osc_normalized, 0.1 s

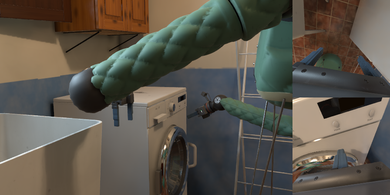R 603 -690 701, 89 -9 -44, -10 -99 0, 0. L 712 -94 799, 0 0 -100, 0 -100 0, 110. Camera 81 1062 1091, 41 -90 -15, -91 -41 -3

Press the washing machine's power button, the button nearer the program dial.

[0.035, -0.012, 0.072, -0.003, -0.108, -0.002, 1.00, 0.000, 0.000, 0.000, 0.000, 0.000, 0.000, -1.00]
